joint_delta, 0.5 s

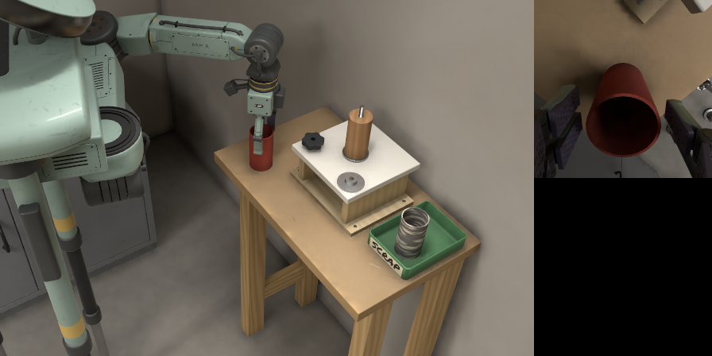R joints -92 99 78 123 -104 -96 -6, 569 194 865, 0 0 -100, -44 -90 0, 76. Torso joints 590. Base. Camera 253 -955 1897, 20 69 -70, 97 -26 2

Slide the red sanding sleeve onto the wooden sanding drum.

R500496505502506502499475
